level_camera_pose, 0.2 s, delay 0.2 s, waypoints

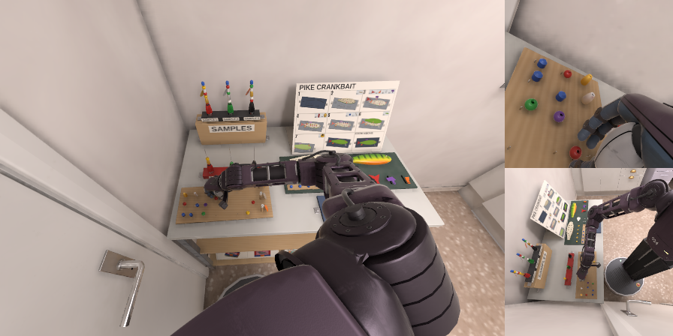R -139 637 329, 0 100 0, -90 0 43, 20, tips 13 23 105, 20 55 105, 5 55 105, -8 34 56, -18 33 50. Base. Head -34 54. Camera 669, 0 81 59, 100 0 0
R465659332500600500410500543020t500500500i500500500m500500500r500500500l500500500 B500500500 E500500

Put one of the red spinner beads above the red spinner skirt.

R465662332500600500410500544020 B500500501
